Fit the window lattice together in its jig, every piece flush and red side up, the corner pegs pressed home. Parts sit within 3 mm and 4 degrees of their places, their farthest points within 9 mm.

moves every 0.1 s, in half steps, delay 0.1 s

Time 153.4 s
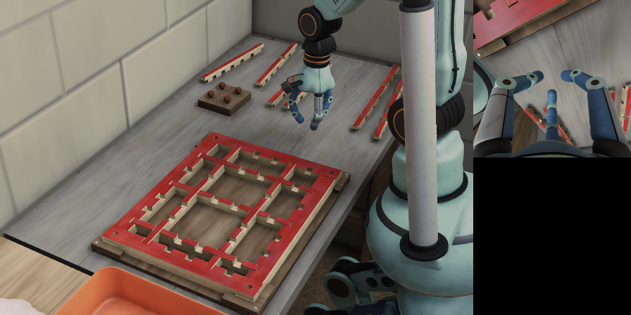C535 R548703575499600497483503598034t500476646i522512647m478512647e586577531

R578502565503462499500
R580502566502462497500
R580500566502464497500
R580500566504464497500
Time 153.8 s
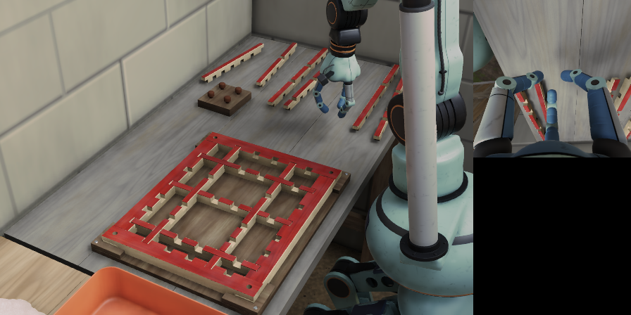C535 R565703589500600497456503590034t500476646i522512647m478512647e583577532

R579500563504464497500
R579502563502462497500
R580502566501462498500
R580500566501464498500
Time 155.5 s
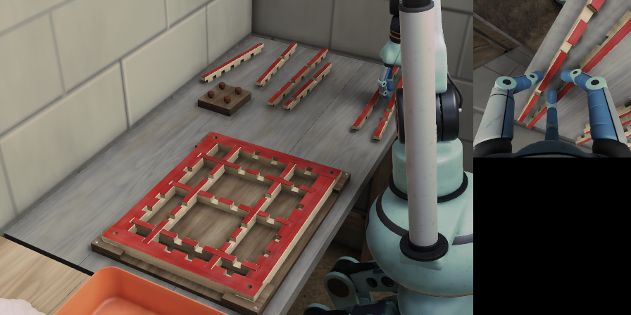C535 R607711622501600499409501542034t500476646i522512647m478512647e586585565

hold
R500510500
R500522500
R500528500
R500526500
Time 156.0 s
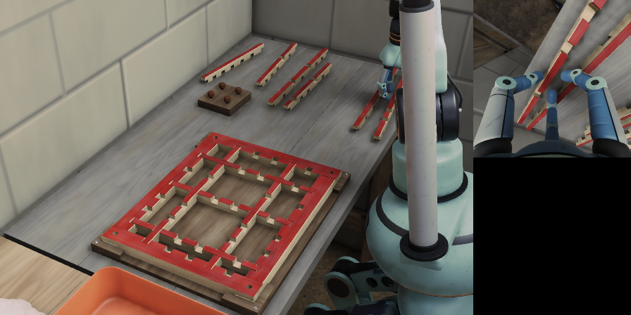C535 R607713622501600499409501542034t500476646i522512647m478512647e587586567

R500520500
R500516500
hold
hold
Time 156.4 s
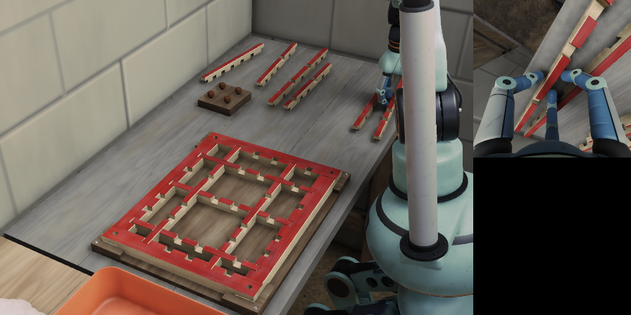C535 R607718622501600499409501542034t500476646i522512647m478512647e587588570

R500500500
hold
Rt500506500i494497500m506497500
Rt500504500i497499499m502499499
Rt500505498i493496497m507496497
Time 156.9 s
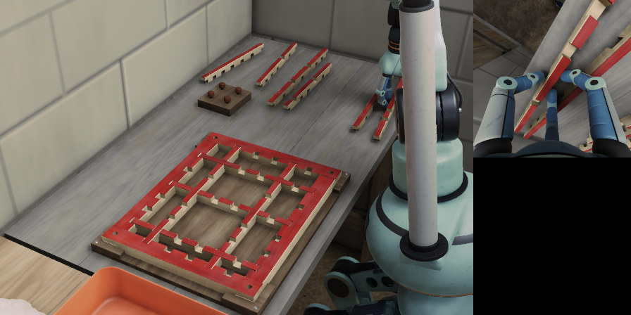C535 R607718622501600499409501542028t500478647i520511647m481511647e587588571

Rt500505500i495497500m505497500
Ri497498501m503498501
Rt500498501i502501501m502499501
Rm505497500
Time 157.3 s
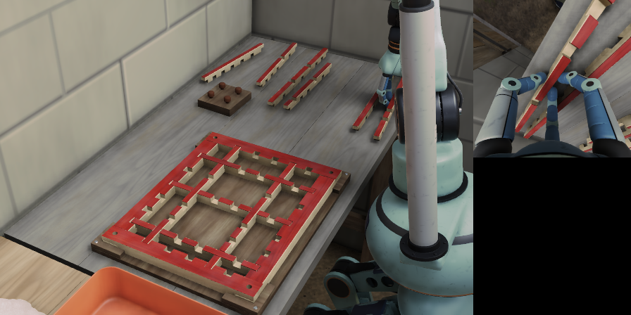C535 R607718622501600499409501542021t500481647i516510647m484510647e587588571

Rt500505498i495497498m504497498
Rt500510497i490494496m507495496
Ri490494496m507495496
Rt500508497m507495496
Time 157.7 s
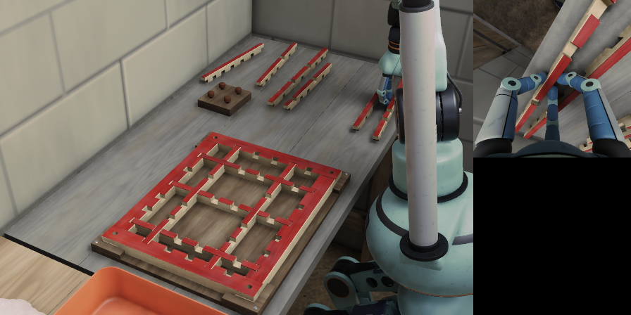C535 R607718622501600499409501542017t500482647i513509646m488509646e587588571

Ri495495497m506494496
hold
Rm505494497
hold
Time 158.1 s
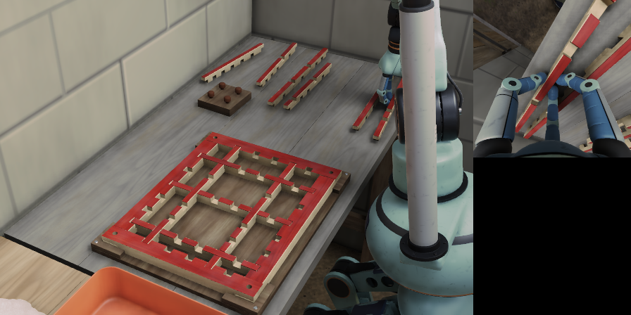C535 R607718622501600499409501542015t500482647i512509645m489508646e587588571

R500496500
R500474500
R497446496
R487428486i497494498m504494497
R472424473
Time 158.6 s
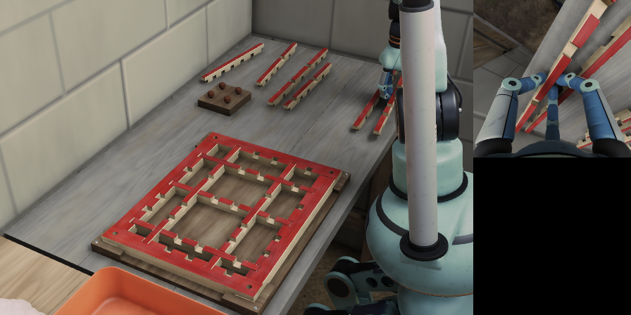C535 R606712622501600499409501542016t500482647i512509645m489508646e586585566

R448448453
R430476438498502499500i494495497m505495497
R422494431
R421500428
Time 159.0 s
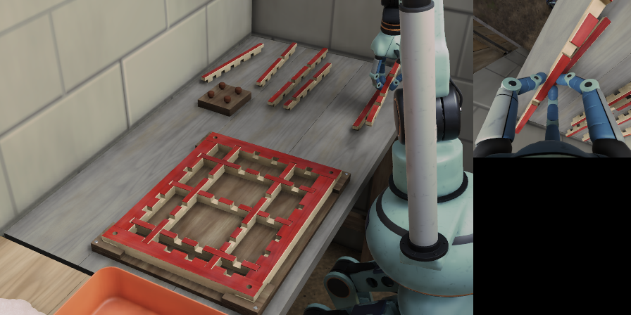C535 R596701612502600499410502543016t500482647i512508646m489508646e582580549

R421500428500502500500
R419500427498502499500
R419500427497502501500
R419502427497502501500
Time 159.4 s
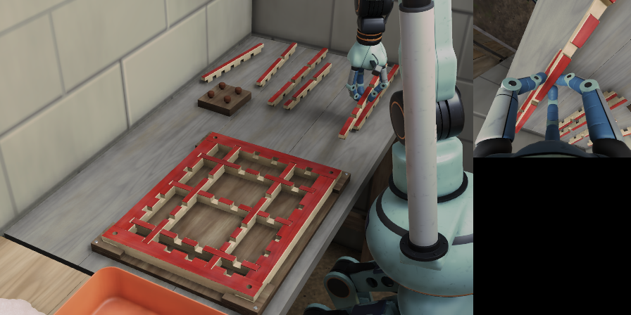C535 R579701597503600499410503544015t500482647i511509646m489508646e581578535

R419502427
R417500426497502501500
R419500427
R419500427497502501500
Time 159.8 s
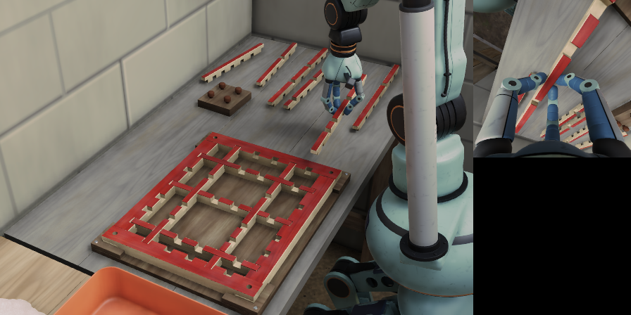C535 R562701581504600498411505545015t500482647i511509646m489508646e586577527

R417500426
R417500426497502501500
R418502425
R420502426497502501500
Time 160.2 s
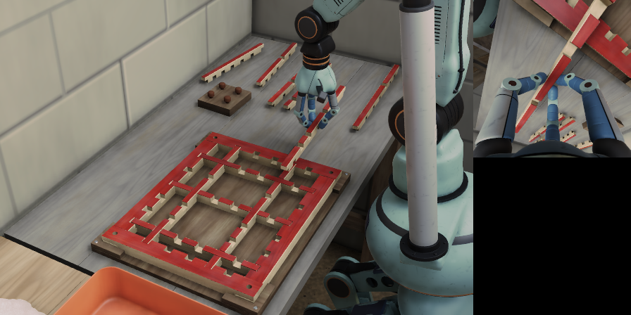C535 R544700566505600498411506546015t500482647i511509646m489508646e590576529

R420500426
R422500422496502500500
R424502419
R427502418
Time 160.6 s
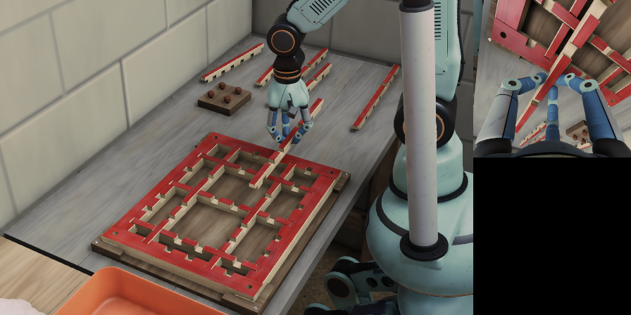C535 R528700550506600498412507547015t500482647i511509646m489508646e584577535

R430500417497502501500
R433500414498502499500
R436502409497502498500
R439502408
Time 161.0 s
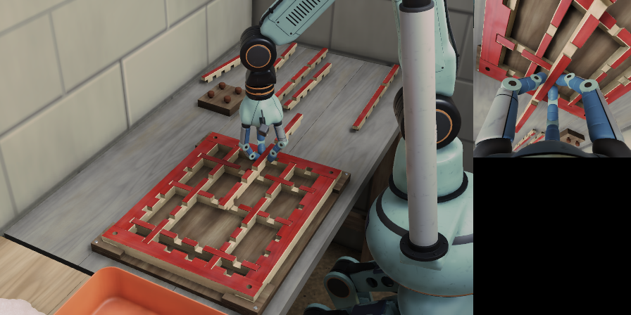C535 R513700533507600498413508548015t500482647i511509646m489508646e573580536

R447504415
R453508423497502501500
R467518445
R480528466
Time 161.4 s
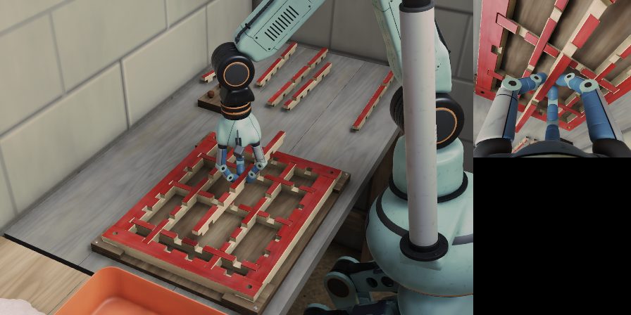C535 R501701515508600497413508549015t500482647i511509646m489508646e562583532

R490524485
R496514495
R500508500
hold
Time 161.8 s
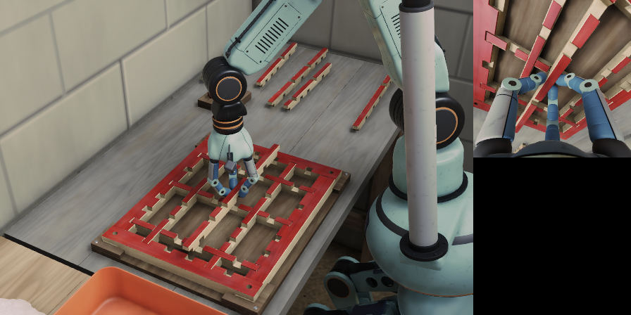C535 R498706510508600496413509549015t500482647i511509646m489508646e556585531

R500502500i496494497
hold
hold
Ri495495497
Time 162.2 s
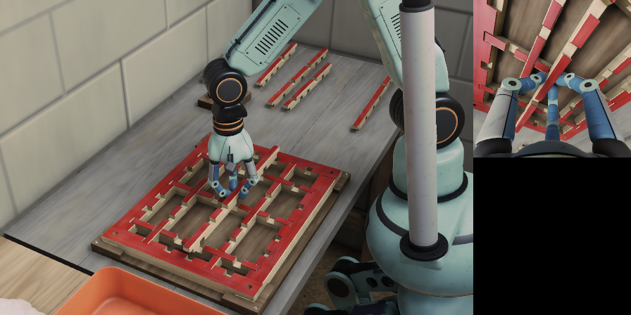C535 R498706510508600496413509549015t500482647i511508646m489508646e556585531

hold
R501504503
R501510503
R501512503498500499500
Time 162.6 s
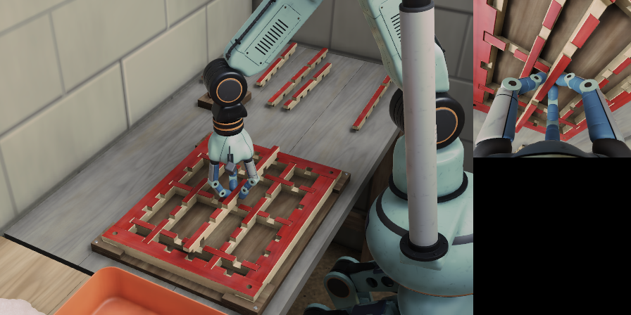C535 R498707511508600496413509549015t500482647i511508645m489508646e556586531

R501510503
R499510502
R500510500
R500510500
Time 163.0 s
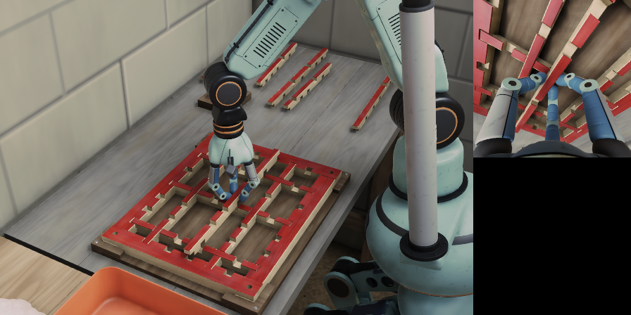C535 R498709511508600495413509549015t500482647i511508645m489508646e554586531

R500512500
R500510500
R500506500
hold
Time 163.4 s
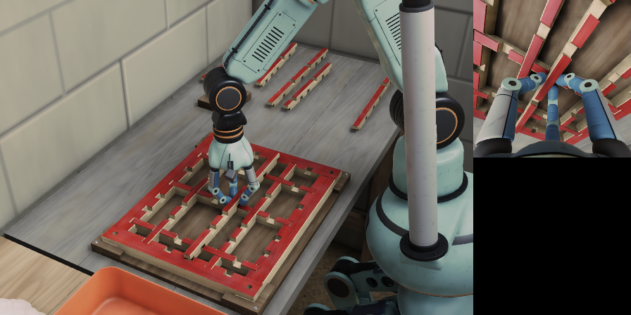C535 R498711511508600495413509549015t500482647i511508645m489508646e553587530

R500502500
hold
Rt500506498i497497498m503497498
R500500500t500502499i499499499m501499499
R500498500t500499500i501501500m499501500
R500496500t500496500i503502500m497501500
R500492500t500495500i505502500m494503500
R500484500502500501500t500495500i508502501m492503501
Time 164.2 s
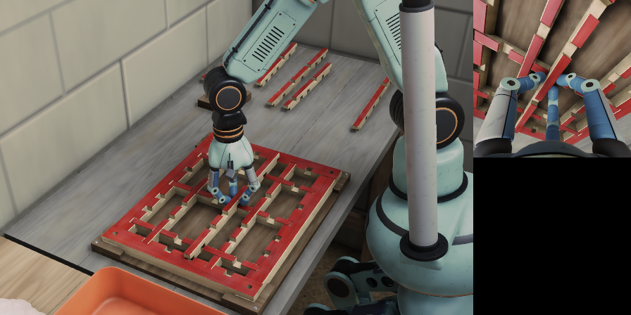C535 R498711511508600495413509549020t500479647i513510645m487510646e553587530

R501480498503500504500t500498499
R509482496m496501501
R516486493503500504500
R519492490
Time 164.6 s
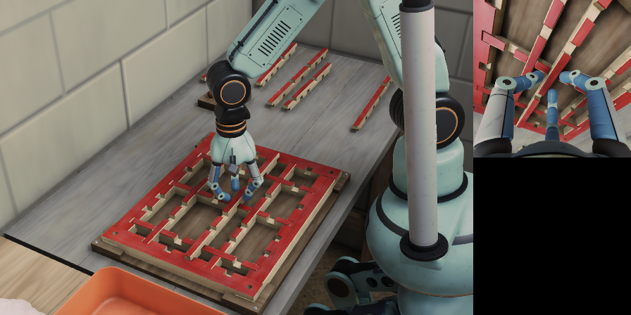C535 R500707510506600496413507549031t500476646i519512646m480512647e556585531

R518498489502500501500
R510502494
hold
R500502500
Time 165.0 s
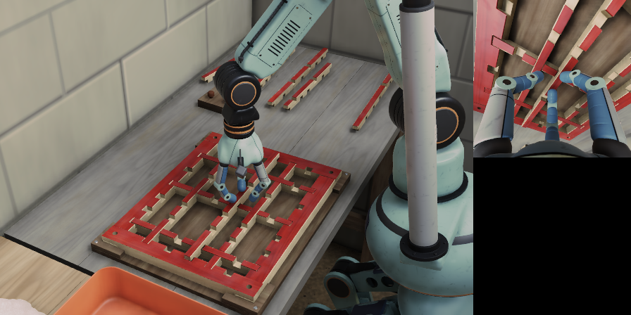C535 R502707509505600498413505549031t500476646i520512646m480512647e559584530

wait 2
R500502500
R500508500
R500516500
R500518500
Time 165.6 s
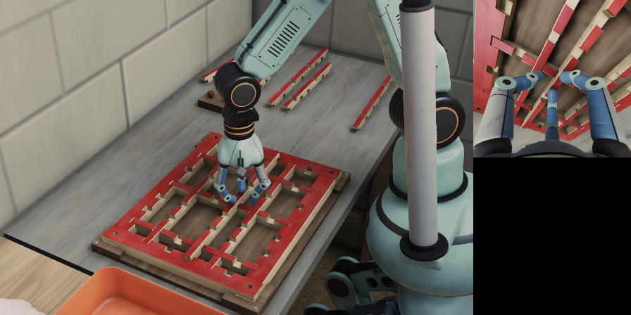C535 R502707509505600498413505549031t500476646i520512646m480512647e559584530

R500518500
R500518500i501500501
R502522501
R500516500i501501501
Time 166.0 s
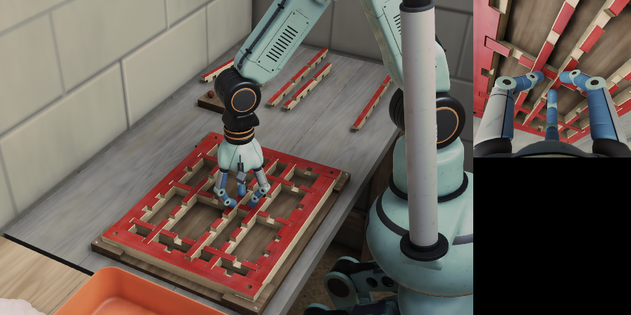C535 R502710509504600498413505549031t500476646i520511645m480511646e556585530

hold
hold
R500504500i501503501
R501492503500500500500i501503502m499502502
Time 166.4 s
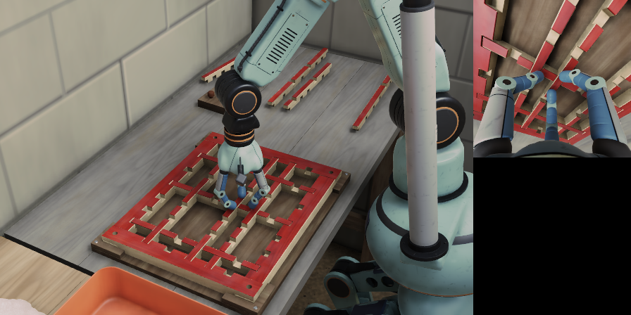C535 R502711509504600498413505549031t500476646i520510646m480511646e556585530

R504470509500504500500
R509452521500512500500t500499500i501501500
R515460538500524500500i500500499m500500499
R520480555500532500500i500499499m500500499
